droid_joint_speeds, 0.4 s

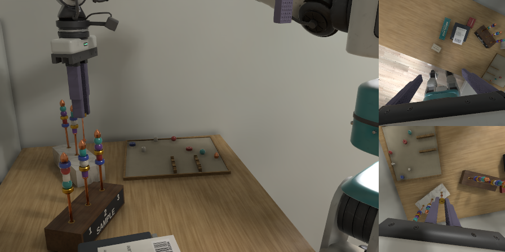R joints -34 114 12 69 -62 76 35, 416 -618 178, 0 0 -100, 77 64 0, 18. L joints 130 2 -92 77 -50 98 -103, 370 -51 403, 0 0 -100, 0 -100 0, 128. Torso joints 382. Base. Camera 770 158 416, -63 -71 -32, -75 66 0

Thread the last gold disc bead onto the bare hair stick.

[-0.23, -0.01, 0.04, -0.02, 0.04, -0.18, -0.03, 0.89, 0.00, 0.00, 0.00, 0.00, 0.00, 0.00, 0.00, 0.00, 0.000, 0.000, 0.000, 0.000]
